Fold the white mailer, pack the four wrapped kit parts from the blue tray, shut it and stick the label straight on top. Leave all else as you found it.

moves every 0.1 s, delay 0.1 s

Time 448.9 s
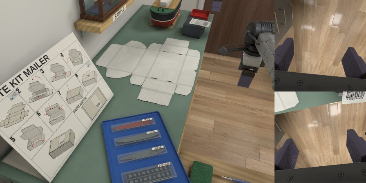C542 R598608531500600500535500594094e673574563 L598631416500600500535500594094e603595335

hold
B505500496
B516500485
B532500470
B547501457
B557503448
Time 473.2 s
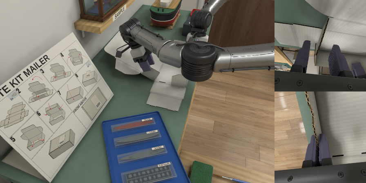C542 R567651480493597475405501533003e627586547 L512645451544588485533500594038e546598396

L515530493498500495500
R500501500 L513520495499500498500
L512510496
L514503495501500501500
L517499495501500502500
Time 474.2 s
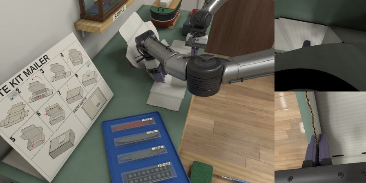C542 R567651480493597475405501532003e627586547 L527654445537592487534500594038e548601382

L517512495507500518500
L515514495507500519500
L512515496506499519500
L510514497505499517500
L506510498504500510500
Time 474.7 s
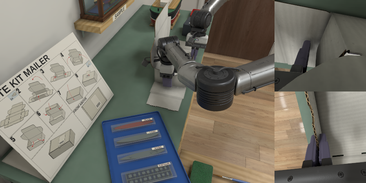C542 R567651480493597475405501532003e627586547 L534660443506600498533500594038e552601367

hold
hold
hold
L501503499499500500494
hold
hold
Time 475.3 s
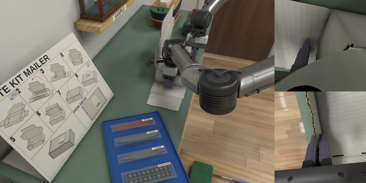C542 R567651480493597475405501532003e627586547 L535661443500600500533500594038e553602364

hold
L502503499500500499494
L501503499500500499494
L501503499500500500494
L501503499499500500494
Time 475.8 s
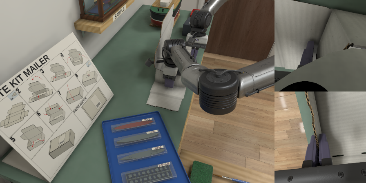C542 R567651480493596475405501532003e627586547 L535661443500600501533499594026e553602364

L501503499499500499494
L501503499500500499494
L501503499500500500494
L501503499499500500495
L501503499499500499497
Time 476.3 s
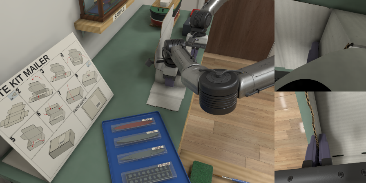C542 R567651480493597475405501532003e627586547 L535661443500600501534500594011e553602364

L501503499500500499497
hold
hold
L500504498500499500497
hold
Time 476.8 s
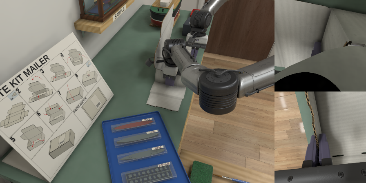C542 R567651480493596475405501532003e627586547 L535661443500600500534500594004e553602364

hold
L500504497500500500504
hold
hold
hold
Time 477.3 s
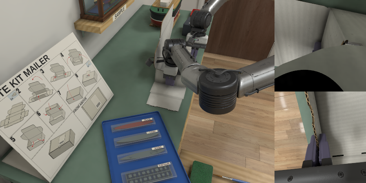C542 R567651480493596475405501532003e627586547 L535661443500600500533500594003e553602364

hold
R501496502500501500513
R502489503
R502477507e505485506
R503468510499502500500e508479509
R505474511500507499500
R507484510500513498500
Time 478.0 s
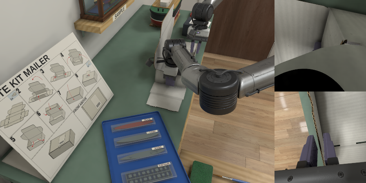C542 R568642483492597475406501534016e628581549 L535661443500600500533500594003e553602364

R507492510501517498500
R507497510501519497500
R507499509501519497500
R507501510501519497500e506489504
R507501509502518498500
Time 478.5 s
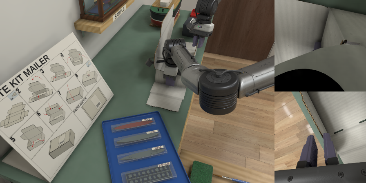C542 R571639488489597479421504561016e632575553 L535661443500600500533500594003e553602364

R507500509502518498500
R507500509501519498500
R507501510501519498500
R507501509501519497500
R507500509502518497500e504489501
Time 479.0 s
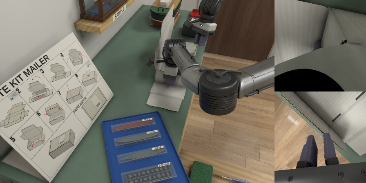C542 R575639493487598486446505584016e635570555 L535661443500600500533500594003e553602364

R507500509502518497500e504488500
R507501509501519498500e505488501
R507501509501519498500e504492501
R508500509502518498500
R508500509502518497500
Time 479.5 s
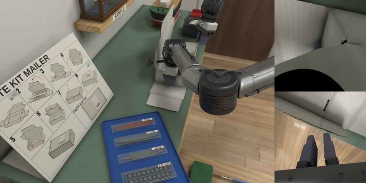C542 R578639497488599492476505597016e637565555 L535661443500600500533500594003e553602364

R508500509501519497500
R507501510501519498500
R507501509501519498500
R507500509501519498500e503491499
R508500509501518497500
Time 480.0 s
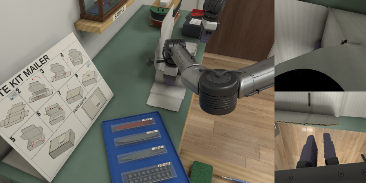C542 R582639502491600498510503599016e639562556 L535661443500600500533500594003e553602364

R508500508502517498500
R507501507502515498500
R504500504501509499500
R501500502
hold
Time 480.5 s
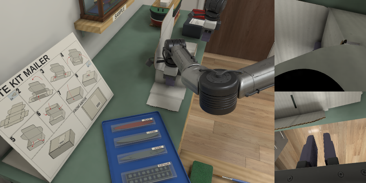C542 R585639505494600502533500594016e641558556 L535661443500600500533500594003e553602364

hold
R499513500500500500484
R497525500
R495532500e489518496
R490529502e489517495
R480519507e489516494
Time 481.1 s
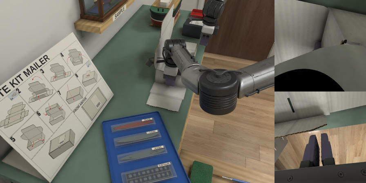C542 R583647506494600502533500594003e638563555 L535661443500600500533500594003e553602364

R469509510
R461502503
R459501491
R463500474
R470500463e476509463
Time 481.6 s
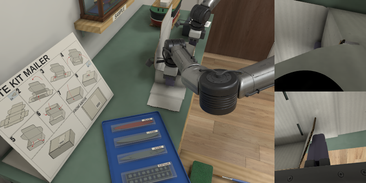C542 R568652507494600502533500594000e631572549 L535661443500600500532500595003e553602364

R485500458
R498499460
R505495474
R504489488
R501478501
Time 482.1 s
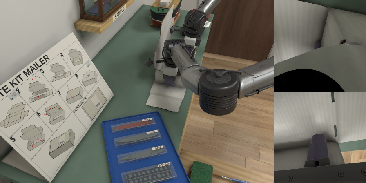C542 R561652489494600502533500594000e622574536 L535661443500600500533500594003e553602364

R498469509499500501500
R499471519495501503500e515484521
R502481529490501506500e522492536
R505491541485501510500e532503553
R506497549481501512500e540516562
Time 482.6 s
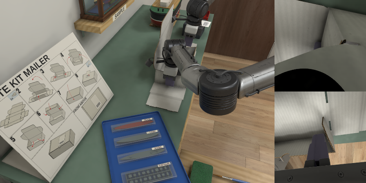C542 R560640495489599496534508594000e628567543 L535661443500600500533500594003e553602364

R504503549479501513500e543528560
R500507544477501513500e541537551
R495513535475502512500
R489517529475502511500
R480518525479501509500
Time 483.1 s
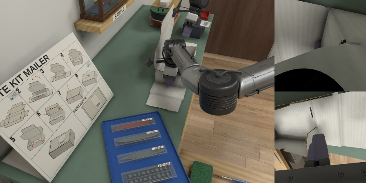C542 R561641517467586461529549582000e648582570 L535661443500600500533500594003e553602364

R471514523484501508500
R461508520491501505500
R455505517
R459503508501500500500e466504468
R469507499503501500500
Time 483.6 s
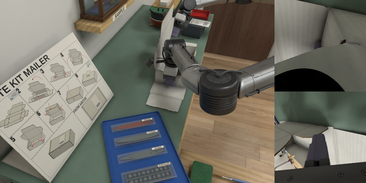C542 R545647529458570442524570567000e645604567 L535661443499600500533500594003e553602364

R480512487505502500500
R489517478507502500500
R504513478509502500500
R519507484511502500500
R532503486515503499500
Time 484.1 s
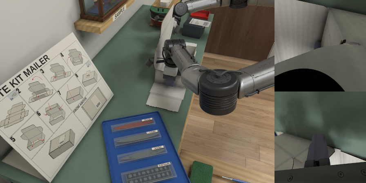C542 R536653523457575450526564573000e636603558 L535661443500600500533500594003e553602364

R536501480519503499500e506448509 Le500500500
R531500472523503497500
R521501466525502495500
R509501461527500492500 L500504500498500500500
R500500464526500490500e466470441
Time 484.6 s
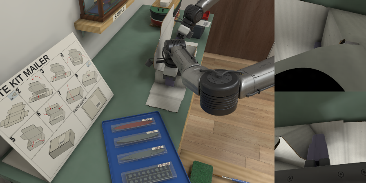C542 R550654511458588480531535588000e635580557 L535661443500600501533499594003e554602364

R488499465521500490500e466488438
R478499467515500492500e471503443
R478497476508500495500
R485493487502500497500
R495482498500500498500
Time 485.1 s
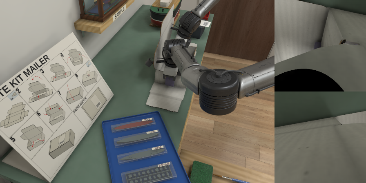C542 R544653495471595510533501594000e620574531 L535661443499600500533500594003e553602364

R503471501499500498500
R506468503499500498500
R506474503
R504485501e504488502
hold
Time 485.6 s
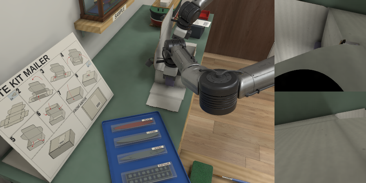C542 R544641495474596509533500594000e622569532 L535661443499600500533500595003e553602364

R501500500
hold
hold
hold
hold
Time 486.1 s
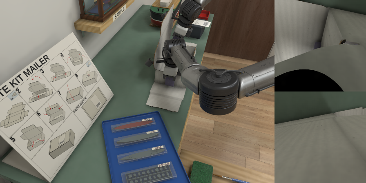C542 R545640495474596509533500594000e622567532 L535661443499600500533500595003e553602364

R506495509497500500540 L501500500
R512489518493499500540 L501495500
R518482531489499500540 L500488501
R522479536487499500540e531494550 L499483501
R524476540485499500540e537496552 L499481500
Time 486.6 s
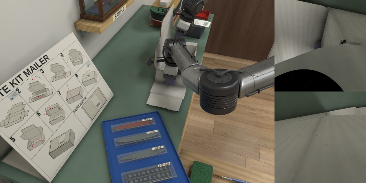C542 R549636502474596501533508594006e628566542 L535659443500600500533500594003e553601364

R525476540485499500540e539501550 L500481500
R525476541485499500532e541505547 L500481501
R525476541484499500500e541508543 L500480501
R525480542483499501500 L500478500
R525487543482499502500 L500475500
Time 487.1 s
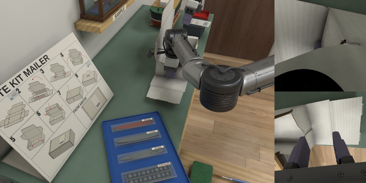C542 R561623522473593475531533589051e648566566 L535649443500600500533500594003e553598363

R523497544480499504500 L500470500
R521506545479500506500e543538531 L500466500
R519511543479500507500e540539525 L499465500
R517512537481500507500e533536518 L500468500
R511516522486500505500e521530510 L500472500
